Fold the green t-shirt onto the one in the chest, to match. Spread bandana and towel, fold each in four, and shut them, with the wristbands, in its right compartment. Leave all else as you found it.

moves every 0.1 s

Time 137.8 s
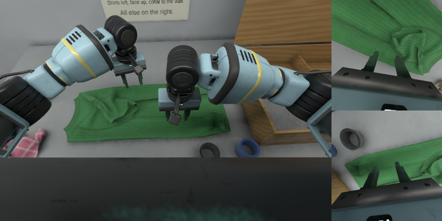C558 R510612313501600500400501498046e583566301 L469616355500600500405500467046e416570300 E500557

R471500490500482501500 L512502510
R471500490500482500500 L512502510
R473500490500484500500 L511502509501499500500
R483500494500490500500 L507501505
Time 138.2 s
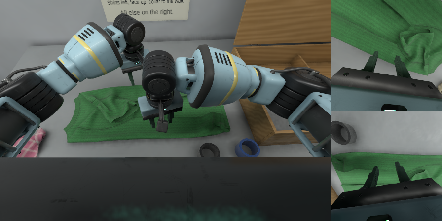C558 R496612309500600500405500469046e571566303 L475617360500600500406500466046e423569302 E500557

L503500501500500500500
hold
L500500500
hold
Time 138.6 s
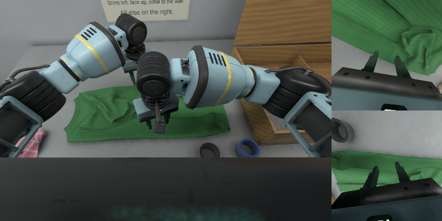C558 R494612308500600500406500466046e570566303 L476617360500600500406500466046e424569302 E500557

hold
hold
L499500500
hold
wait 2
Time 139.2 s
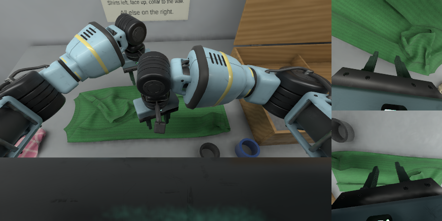C558 R494612308500600500406500466046e570566303 L475617360500600500406500466046e424569302 E500557

B501498498
B504494492
B508487484
B513480476
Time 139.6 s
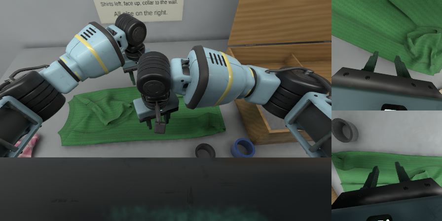C557 R495612309501600500406500466046e569566303 L476617361500600500406500466046e423569301 E500557

B516474469
B518470464
B520467460
B521466459
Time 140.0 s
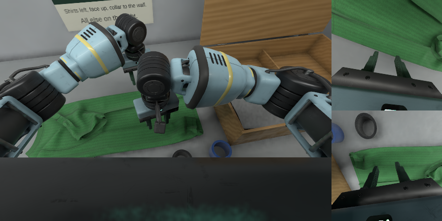C558 R494612308500600500406500466046e567566303 L475617360500600500406500466046e421569300 E500557

B520466459
B519468462
B517472466
B514477472
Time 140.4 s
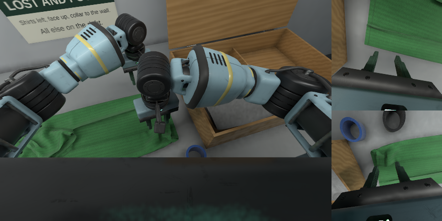C558 R494612308500600500406500466046e567566303 L475617360500600500406500466046e421569300 E500557

B510483479
B506490487
hold
hold
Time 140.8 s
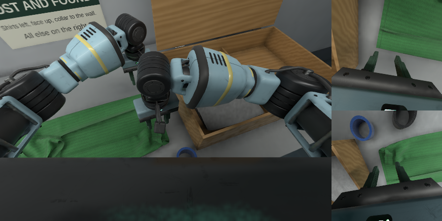C558 R494612308500600500406500466046e569566303 L475617360500600500406500466046e424569302 E500557

hold
hold
hold
hold
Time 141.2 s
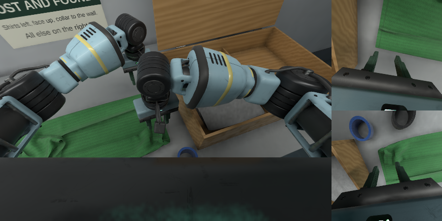C558 R494612308500600500406500466046e570566303 L475617360500600500406500466046e424569302 E500557

hold
R500503500500500500503 L500502500500500500497
R503516501500500501500 L505513501500500501500
R507531503499500502500 L510524502
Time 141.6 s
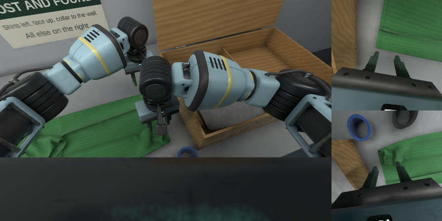C558 R495617309499600500406499466049e571568303 L477621361499600500406499466043e426569302 E500557

R509538504499500502500 L513529502499500502500
R508538504500501502500 L512529502
R507537503500501502500 L512529502500500502500
R507537503499500502500 L511529502500500502500
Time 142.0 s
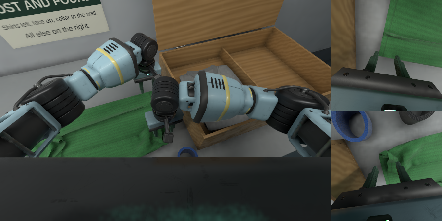C558 R499634310497600499406496467049e576576298 L482634362497600499406496466043e435573302 E500557

R505532502 L508527501
R502525500e501508496 L502523501
R499516500 L499516500
R499508500 L499509500
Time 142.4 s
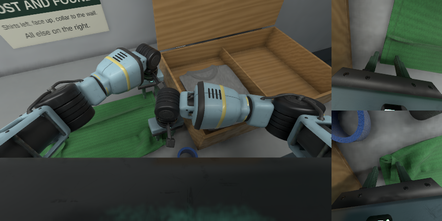C558 R500643310496600498406496466049e577580296 L483642362496600499406496466043e440576300 E500557

R500505500 L501505500
R500504500 L501504500
R500503500 L500503500
hold
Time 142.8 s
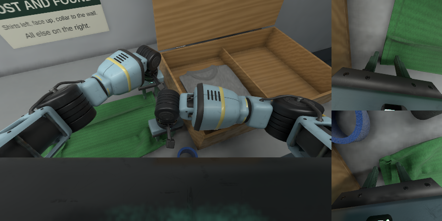C557 R500645310496600498406495466049e577581296 L483643362496600499406496466043e441576300 E500557

hold
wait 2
R500501501 L500503500
R500501501500501500493 L500504500499501500494
R499501501 L499504499
